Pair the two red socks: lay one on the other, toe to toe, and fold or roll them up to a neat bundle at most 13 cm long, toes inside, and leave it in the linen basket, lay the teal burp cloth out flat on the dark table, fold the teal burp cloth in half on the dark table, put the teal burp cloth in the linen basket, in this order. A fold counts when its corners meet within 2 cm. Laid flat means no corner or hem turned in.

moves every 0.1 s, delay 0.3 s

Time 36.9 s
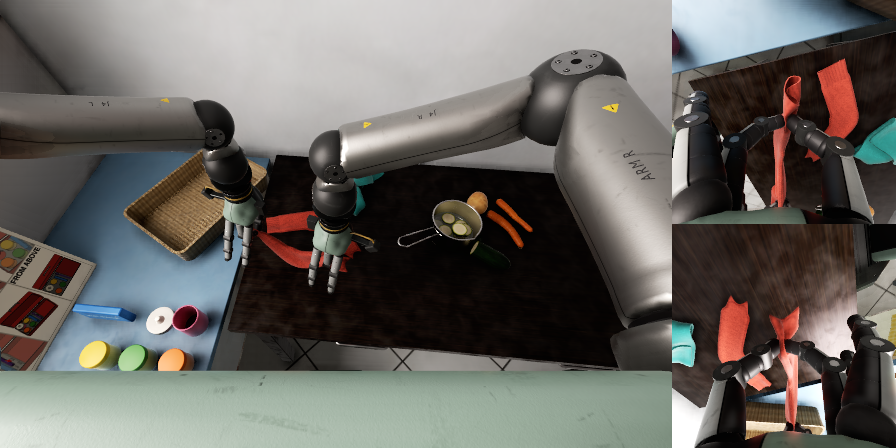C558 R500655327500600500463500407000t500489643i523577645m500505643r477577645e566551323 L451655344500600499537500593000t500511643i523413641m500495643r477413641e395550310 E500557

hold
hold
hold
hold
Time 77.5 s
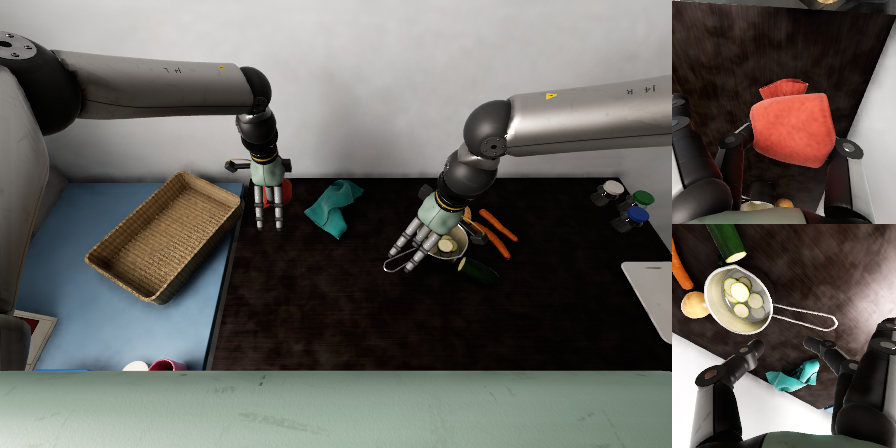C558 R553644337500599511428508431046t500468645i523601631m500531646r477601631e612536305 L461653370500600501503499600017t500522645i523399631m500487646r477399631e418545322 E500557

hold
hold
hold
L479500493500493499500
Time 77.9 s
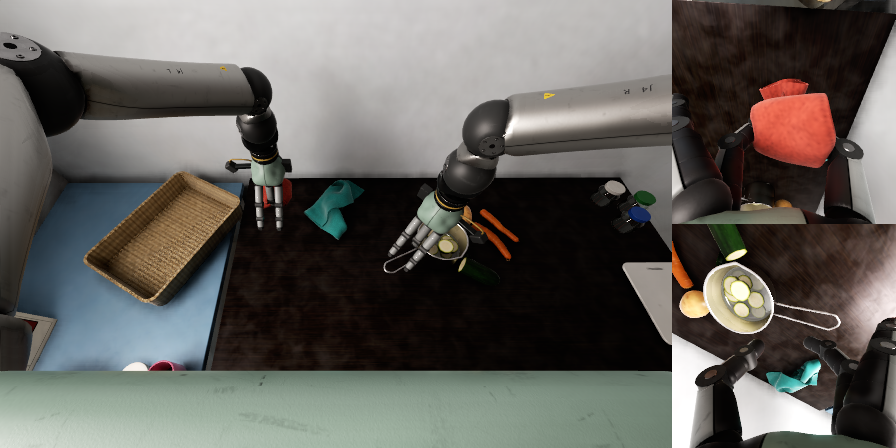C558 R553645336500600510428507431046t500468645i523601631m500531646r477601631e611536304 L461653370500600500503500600017t500522645i523399631m500487646r477399631e418545320 E500557

L459500486501486499500
L450499483501484499500
L449498483501484498500
L450499483501484498500
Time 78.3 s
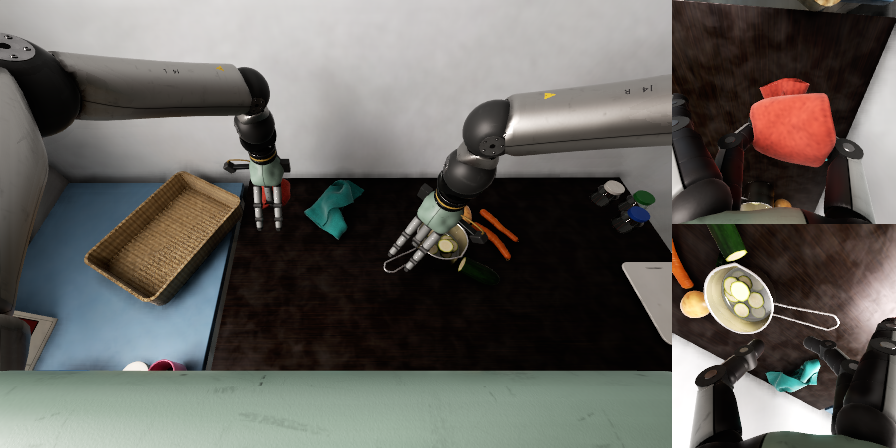C558 R553645336500599510428507431046t500468645i523601631m500531646r477601631e611536304 L458653369500600500499500600017t500522645i523399631m500487646r477399631e414545319 E500557

L453499484500484499500
L453499484500484499500e468500476
L453499484501484499500e469499474
L451499483501483499500e470501472
